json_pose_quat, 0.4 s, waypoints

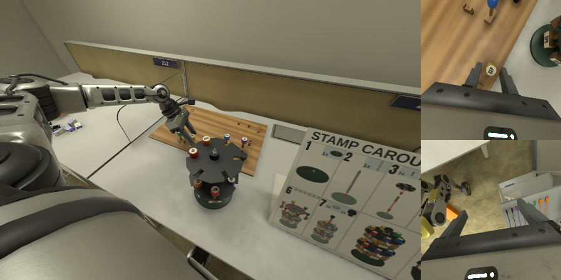R 57 -572 282, 0 0 -100, 0 -100 0, 110. L 441 336 75, 19 -44 -88, -92 -39 0, 40. Base. Head 31 45. Camera 110 43 481, 61 37 -70, 52 -85 0
{"right": {"position": [0.057, -0.572, 0.282], "rotation": [0.000, -1.000, 0.000, 0.000], "gripper": 0.110}, "left": {"position": [0.441, 0.336, 0.075], "rotation": [0.138, 0.807, -0.536, 0.207], "gripper": 0.040}, "base": [0.000, 0.000, 0.000], "head": [0.549, 0.779]}

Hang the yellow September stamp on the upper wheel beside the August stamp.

{"left": {"position": [0.441, 0.336, 0.079], "gripper": 0.000}, "head": [0.547, 0.779]}
